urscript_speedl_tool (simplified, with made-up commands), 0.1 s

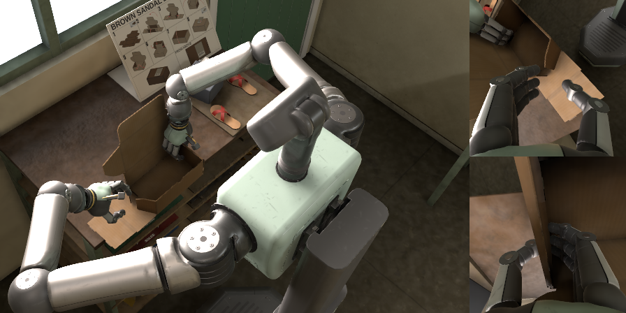R -64 1475 1062, 0 100 1, -69 0 -72, 4, tips 0 -12 144, 23 8 145, 0 9 145, -23 11 146. L -219 1387 807, 46 77 44, 7 47 -88, 37, tips 0 34 145, 23 -21 147, 0 -21 147, -23 -22 147. Base. Camera 2348, 7 81 58, 100 -8 0

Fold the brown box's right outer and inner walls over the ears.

right: speedl(in_tool([-0.007, 0.009, 0.003, 0.00, -0.03, 0.11]), a=5)
right: rq_move(254)
right: set_thumb([0.000, 0.000, 0.000])
right: set_index([0.000, 0.000, 0.000])
right: set_middle([0.000, 0.000, 0.000])
right: set_ring([0.000, 0.000, 0.000])
left: speedl(in_tool([0.034, -0.090, -0.017, -0.52, -0.51, 0.75]), a=5)
left: rq_move(207)
left: set_thumb([0.000, -0.042, 0.000])
left: set_index([0.000, 0.000, 0.000])
left: set_middle([0.000, 0.000, 0.000])
left: set_ring([0.000, 0.000, 0.000])
set_base([0.000, 0.000, 0.00])
